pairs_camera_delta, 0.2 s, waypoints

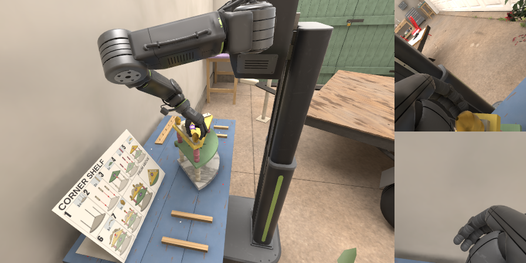R -75 -429 1117, -21 97 8, -88 -23 41, 30, tips 13 18 104, 17 61 105, 3 60 105, -10 61 102, -24 62 92. L -6 16 778, 4 83 55, -95 -15 29, 32, tips 13 -17 104, 20 -62 105, 6 -62 105, -8 -34 53, -18 -33 49. Base. Camera 729, -4 -83 -55

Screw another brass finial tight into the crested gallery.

R: position x=+0 y=+0 z=+0 rotation rx=+0.2 ry=+0.0 rz=+0.0 grip=+1 thumb thumb_x=+0 thumb_y=+0 thumb_z=+0 index index_x=+0 index_y=+0 index_z=+0 middle middle_x=+0 middle_y=-1 middle_z=+0 ring ring_x=+0 ring_y=-1 ring_z=+0 little little_x=+0 little_y=+0 little_z=+0 | L: position x=+0 y=+1 z=-1 rotation rx=-1.2 ry=-27.0 rz=-18.1 grip=+1 thumb thumb_x=+0 thumb_y=+0 thumb_z=+0 index index_x=+0 index_y=-1 index_z=+0 middle middle_x=+0 middle_y=+0 middle_z=+0 ring ring_x=+0 ring_y=+0 ring_z=+2 little little_x=+0 little_y=+0 little_z=+1 | base forward=+0 left=+0 turn_left=+0.0
